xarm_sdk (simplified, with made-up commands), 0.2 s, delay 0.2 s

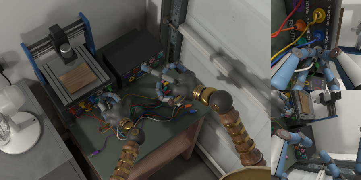R 696 -304 1169, 90 24 -35, 39 -80 45, 32, tips 0 -26 162, 146 0 158, 0 26 163, -146 0 158. L 883 -113 918, 97 0 -23, 16 71 68, 8, tips 0 11 178, 12 0 178, 0 -17 178, -15 0 179. Base. Camera 158 167 2301, 42 -27 -87, -58 -81 -3
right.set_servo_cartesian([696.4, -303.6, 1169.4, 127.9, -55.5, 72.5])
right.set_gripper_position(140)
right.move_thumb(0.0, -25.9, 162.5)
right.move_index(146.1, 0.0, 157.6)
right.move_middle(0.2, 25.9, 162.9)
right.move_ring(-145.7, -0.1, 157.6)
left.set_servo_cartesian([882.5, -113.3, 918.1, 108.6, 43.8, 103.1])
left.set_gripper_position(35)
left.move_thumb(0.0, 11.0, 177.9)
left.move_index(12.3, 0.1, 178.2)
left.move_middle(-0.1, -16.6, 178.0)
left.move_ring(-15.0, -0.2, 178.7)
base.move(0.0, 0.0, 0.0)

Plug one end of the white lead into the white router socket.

right.set_servo_cartesian([695.9, -303.6, 1169.7, 127.9, -55.5, 72.5])
right.move_thumb(0.0, -26.0, 162.5)
right.move_index(146.0, 0.0, 157.7)
right.move_middle(0.2, 25.4, 162.9)
right.move_ring(-145.6, -0.1, 158.0)
left.set_servo_cartesian([901.7, -113.6, 919.0, 110.2, 43.2, 104.5])
left.set_gripper_position(0)
left.move_thumb(0.0, -9.1, 164.1)
left.move_index(-16.5, -0.3, 157.3)
left.move_middle(0.1, 14.0, 157.2)
left.move_ring(15.8, 0.0, 157.0)
base.move(-0.1, 0.0, 0.0)
